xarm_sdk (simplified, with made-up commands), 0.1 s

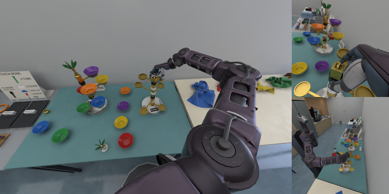R 467 -367 282, -10 52 -85, 91 38 12, 30, tips 12 10 104, 12 69 105, 5 36 62, -9 34 55, -18 33 49. Base. Head -36 49. Camera 114 -49 662, 53 -38 -76, -58 -81 0
arm.set_servo_cartesian([467.0, -367.2, 281.8, 171.7, -31.1, 117.1])
arm.set_gripper_position(320)
arm.move_thumb(12.3, 9.8, 104.1)
arm.move_index(12.3, 69.1, 105.5)
arm.move_middle(5.4, 36.4, 62.1)
arm.move_ring(-8.7, 34.1, 55.1)
arm.move_little(-18.0, 33.1, 48.9)
base.move(0.0, 0.0, 0.0)
head.move(-35.5, 49.3)

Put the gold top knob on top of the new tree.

arm.set_servo_cartesian([468.3, -369.6, 284.2, 171.7, -31.1, 117.1])
arm.set_gripper_position(325)
arm.move_thumb(12.1, 9.5, 104.1)
arm.move_index(12.4, 69.7, 104.6)
arm.move_middle(5.4, 36.7, 61.6)
arm.move_ring(-8.7, 33.9, 55.1)
arm.move_little(-18.5, 33.2, 48.9)
head.move(-35.4, 49.3)
